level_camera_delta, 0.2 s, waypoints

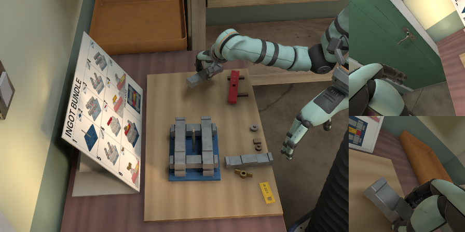R 52 871 980, -1 100 3, -60 -3 80, 25, tips 13 20 104, 18 58 105, 4 58 105. L 208 560 446, 0 100 0, 84 0 54, 81, tips 13 10 103, 18 -89 104, 3 -90 105. Base. Camera 962, -4 74 67, 100 5 0

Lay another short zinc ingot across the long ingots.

R497492479500481500485t502525491i499485495m500491497 L501500500 B500500500
